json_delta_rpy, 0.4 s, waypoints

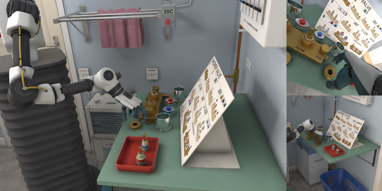R 338 -442 41, 0 0 -100, 76 -65 0, 66, tips 15 6 125, 24 87 126, 6 87 125, -10 40 66, -21 39 59. Base. Camera 10 -1321 592, 36 83 -43, 90 -42 -7

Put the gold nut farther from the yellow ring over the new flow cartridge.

{"arm": {"position": {"x": 0.9, "y": 0.2, "z": -1.2}, "thumb": {"thumb_x": 0.1, "thumb_y": 0.2, "thumb_z": -0.3}, "index": {"index_x": 0.0, "index_y": 0.7, "index_z": -0.1}, "middle": {"middle_x": 0.0, "middle_y": 0.2, "middle_z": 0.0}, "ring": {"ring_x": -0.1, "ring_y": 0.1, "ring_z": -0.2}, "little": {"little_x": 0.4, "little_y": -0.1, "little_z": 0.1}}}
